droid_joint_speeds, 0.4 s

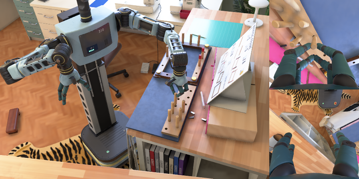R joints 115 69 -87 111 109 -111 -44, 401 -301 1218, 0 0 -100, 0 100 0, 112, tips 19 -66 131, 19 66 131, -19 66 131, -19 -66 131. L joints 80 25 -73 62 -104 97 -146, 594 176 1041, 0 0 -100, -100 1 0, 8, tips 19 12 130, 19 -13 131, -19 -5 128, -19 5 128. Torso joints 768. Base. Camera 1310 -572 2049, -61 40 -69, 62 78 -9

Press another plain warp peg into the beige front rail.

[0.00, 0.00, 0.00, 0.00, 0.00, 0.00, 0.00, 0.00, 0.000, 0.000, 0.000, 0.000, 0.000, 0.000, 0.000, 0.000, 0.000, 0.000, 0.000, 0.000, -0.18, 0.83, 0.12, 1.21, 0.17, 0.11, 0.37, 1.00, 0.000, -0.005, -0.002, 0.000, 0.006, -0.006, 0.000, 0.005, -0.007, 0.000, -0.005, -0.007, 0.000, 0.000, 0.000, 0.000]
